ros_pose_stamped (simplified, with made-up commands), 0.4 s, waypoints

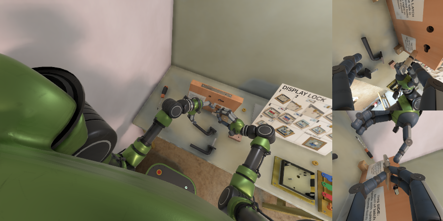R 540 -69 151, 30 95 5, 23 -12 97, 3, tips 0 -9 144, 12 10 146, -12 11 146. L 491 9 155, 33 -45 -83, 72 -45 53, 111, tips 0 65 146, 12 -64 146, -12 -64 147. Base. Camera 91 29 825, 43 22 -88, 46 -89 0
right_pose: {position: {x: 0.5403, y: -0.0687, z: 0.1514}, orientation: {x: 0.189, y: 0.663, z: 0.724, w: 0.018}}
right_gripper: {position: 0.0027}
right_thumb: {thumb_x: 0.0000, thumb_y: -0.0093, thumb_z: 0.1439}
right_index: {index_x: 0.0115, index_y: 0.0105, index_z: 0.1460}
right_middle: {middle_x: -0.0115, middle_y: 0.0106, middle_z: 0.1460}
left_pose: {position: {x: 0.4906, y: 0.0091, z: 0.1554}, orientation: {x: 0.850, y: 0.438, z: 0.042, w: 0.289}}
left_gripper: {position: 0.1114}
left_thumb: {thumb_x: 0.0000, thumb_y: 0.0646, thumb_z: 0.1456}
left_index: {index_x: 0.0115, index_y: -0.0639, index_z: 0.1464}
left_middle: {middle_x: -0.0115, middle_y: -0.0640, middle_z: 0.1466}
base: {forward: 0.0000, left: 0.0000, turn_left: 0.000}

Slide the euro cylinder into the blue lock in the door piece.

right_pose: {position: {x: 0.5645, y: -0.0694, z: 0.1535}, orientation: {x: 0.084, y: 0.701, z: 0.703, w: 0.088}}
right_gripper: {position: 0.0000}
right_thumb: {thumb_x: 0.0000, thumb_y: 0.0169, thumb_z: 0.1288}
right_index: {index_x: 0.0115, index_y: -0.0138, index_z: 0.1331}
right_middle: {middle_x: -0.0115, middle_y: -0.0142, middle_z: 0.1330}
left_pose: {position: {x: 0.4891, y: 0.0145, z: 0.1472}, orientation: {x: 0.850, y: 0.441, z: 0.047, w: 0.284}}
left_gripper: {position: 0.1119}
left_thumb: {thumb_x: 0.0000, thumb_y: 0.0649, thumb_z: 0.1455}
left_index: {index_x: 0.0115, index_y: -0.0642, index_z: 0.1463}
left_middle: {middle_x: -0.0115, middle_y: -0.0642, middle_z: 0.1466}
